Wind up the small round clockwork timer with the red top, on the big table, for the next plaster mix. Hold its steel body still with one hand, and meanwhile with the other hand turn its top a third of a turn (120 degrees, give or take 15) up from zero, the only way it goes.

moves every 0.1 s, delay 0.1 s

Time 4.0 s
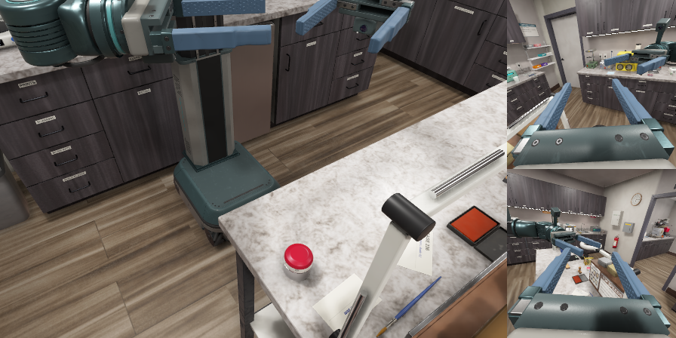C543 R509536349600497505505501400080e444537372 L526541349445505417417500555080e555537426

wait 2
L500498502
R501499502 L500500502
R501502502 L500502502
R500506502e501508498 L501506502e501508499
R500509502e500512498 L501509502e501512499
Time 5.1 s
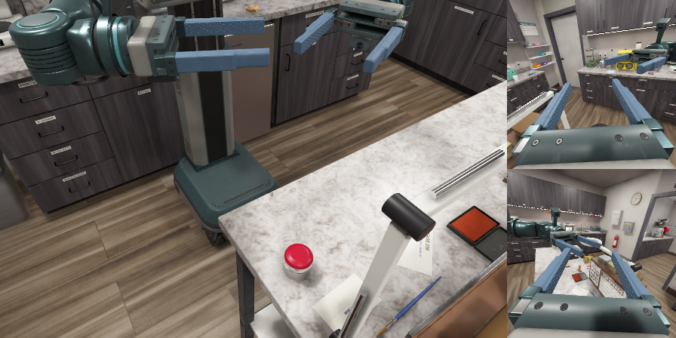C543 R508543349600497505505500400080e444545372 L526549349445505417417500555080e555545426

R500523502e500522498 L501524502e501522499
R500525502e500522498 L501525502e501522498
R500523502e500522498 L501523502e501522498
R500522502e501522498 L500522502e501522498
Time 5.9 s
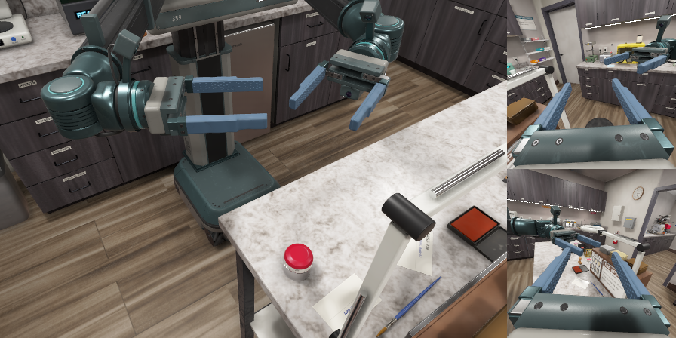C543 R508563349600498505505500400080e444565372 L526568349445507417417500555080e555565426

R500522502e500521498 L500522501e501521498
R500521501e500521498 L501522502e501521499
R500522501e500522498 L501522502e501522499
R500520502e501522498 L501520502e501522499
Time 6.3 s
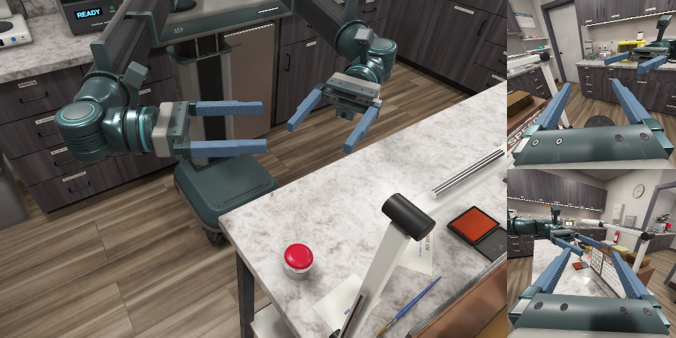C543 R508573349600499505505500400080e444575372 L526579349445507417417500555080e555575426

R500521502e501522498 L500521502e501522499
R501521502e501521498 L500521502e501521499
R501522502e501522498 L500522502e501522498
R501522502e501521498 L500522501e501521498
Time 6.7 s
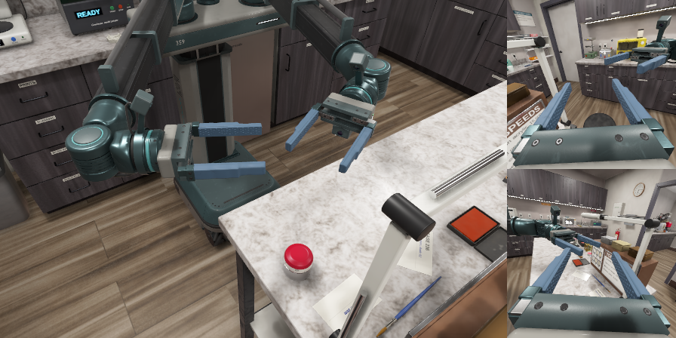C543 R508584349600498505505500400080e444585372 L526590349445507417417500555080e555585426

R500520501e500521498 L500521501e501521498
R500521501e500522498 L501521502e501522499
R500521502e500521498 L501521502e501521499
R500521502e500521499 L501521502e501521499
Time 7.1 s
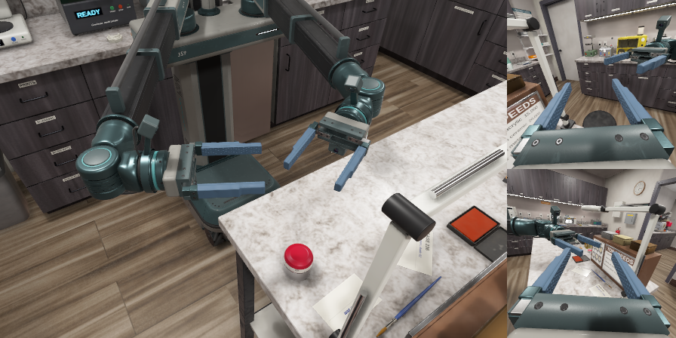C543 R508594349600498505505500400080e444595372 L526600349445507417417500555080e555595426

R500521502e501521498 L500521501e501521498
R501521502e501521498 L500521501e501521498
R501522501e501521498 L500522502e501521499
R500521501e501521498 L500521502e501521499
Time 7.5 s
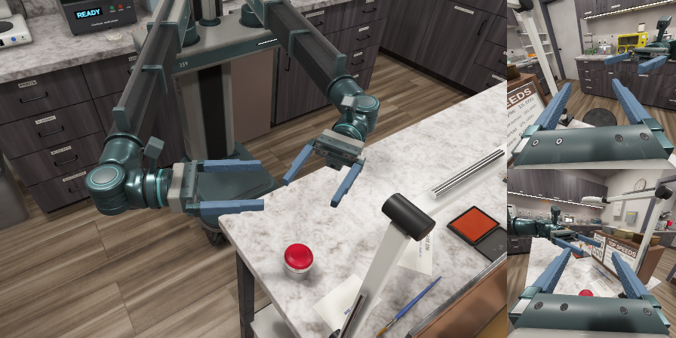C543 R508604349600498505505500400080e444605372 L526610349445507417417500555080e555605426

R500521502e500522498 L500522502e501522499
R500522502e500522499 L500522501e501522499
R501521501e501521498 L501521501e501521498
R501521501e501521498 L501521501e501521499
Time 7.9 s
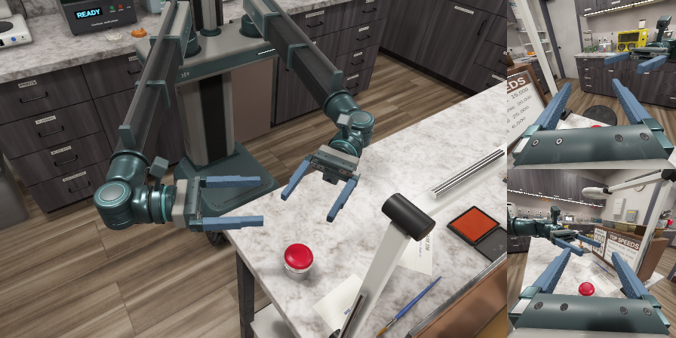C543 R508613349600498505505500400080e444615372 L526618349445507417417500555080e555615426

R500521502e500521498 L500521502e501521499
R500521502e500522499 L500522502e501522499
R500521502e500522498 L500522502e501522499
R501520501e501522498 L501520501e501522499
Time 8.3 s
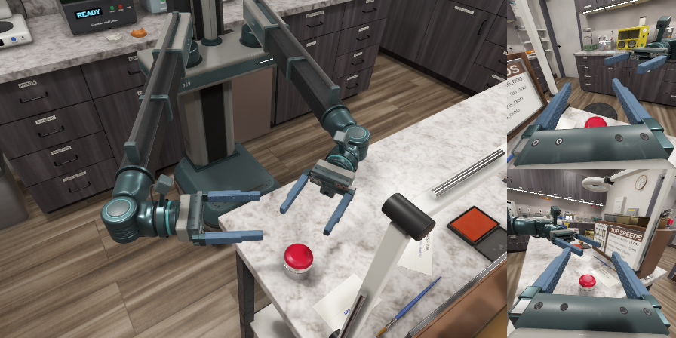C543 R508624349600498505505500400080e444625372 L526630349445507417417500555080e555625426

R501518501e501521498 L501517501e501521499
R500515501e500521498 L500514501e501521499
R500510502e500515498 L500511502e500515499
R500506502e500510499 L500507502e501510499
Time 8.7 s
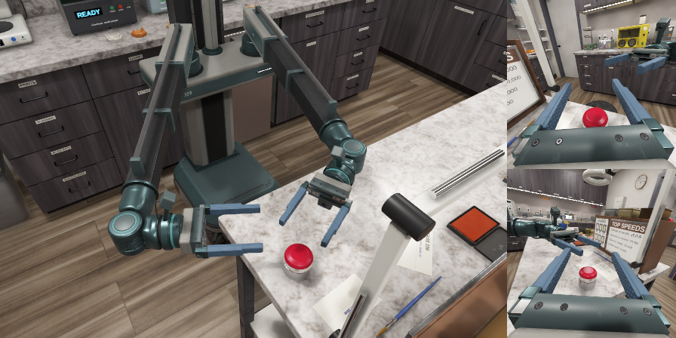C543 R509633349600497505505500400080e444634372 L526638349445505417417500555080e555634426

R500502502e500506498 L500503502e501506499
R500500501
hold
hold
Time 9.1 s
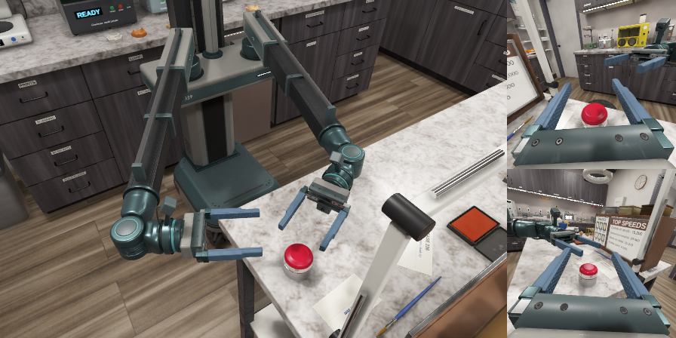C543 R508636349600497505505500400080e444637372 L526641349445505417417500555080e555637426

hold
R501499502 L501499501
R501505502e501508498 L501505501e501508499
R500513501e501516498 L500513501e501516499
R500518501e500520498 L500519501e500520499
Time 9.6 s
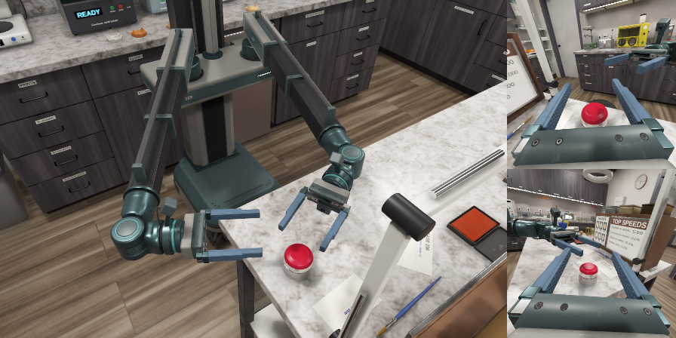C543 R509637349600497505505500400080e444639372 L526643349445505417417500555080e555639426

R500519501e500521498 L500519501e501521499
R501514502e501517498 L500514502e501517499
R501506502e501509498 L500506502e501509499
hold
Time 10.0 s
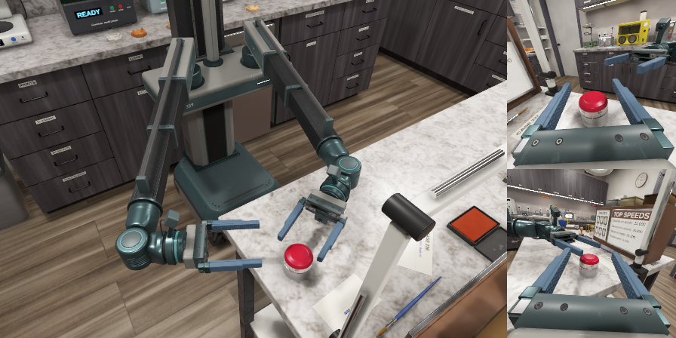C543 R508646349600497505505500400080e444647372 L526651349445505417417500555080e555647426

R500496501
hold
hold
R508501502500500502500 L501503501502500499500
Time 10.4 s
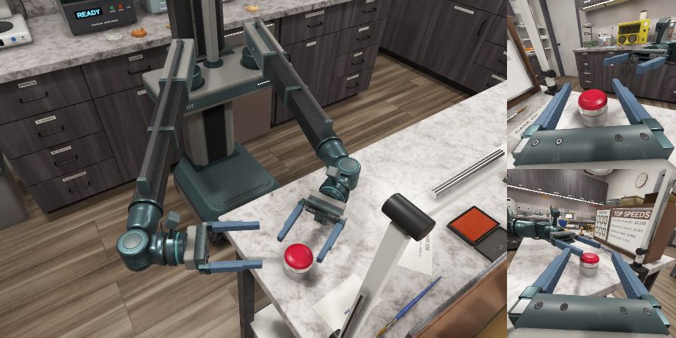C543 R509646349600496505505500400080e444648372 L526652349445505417417500555080e555648426

R516506502499500504500 L501509500505500497500
R524510503499500506500 L501515500507500496500
R528512503500500507494 L499518500508500495494
R530512503500500507500 L499519500508500494500
